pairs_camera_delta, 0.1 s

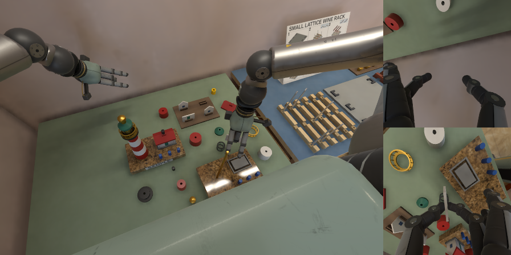R 169 36 688, -2 60 80, -19 78 -59, 0, tips 0 -11 143, 23 78 145, 0 5 144, -23 78 145. L -362 -194 717, 4 -3 100, -100 -2 4, 61, tips 0 40 145, 23 -98 133, 0 -39 147, -23 -96 135. Base. Head -21 57. Camera 1531, 0 -54 -84

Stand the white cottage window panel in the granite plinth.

R: position x=+12 y=+29 z=-6 rotation rx=-0.5 ry=-9.6 rz=-15.8 thumb thumb_x=+0 thumb_y=+17 thumb_z=-8 index index_x=+0 index_y=+0 index_z=+0 middle middle_x=+0 middle_y=-25 middle_z=-15 ring ring_x=+0 ring_y=+0 ring_z=+0 | L: position x=+0 y=+0 z=+0 grip=-1 thumb thumb_x=+0 thumb_y=+0 thumb_z=+0 index index_x=+0 index_y=-4 index_z=-4 middle middle_x=+0 middle_y=+0 middle_z=+0 ring ring_x=+0 ring_y=-4 ring_z=-4
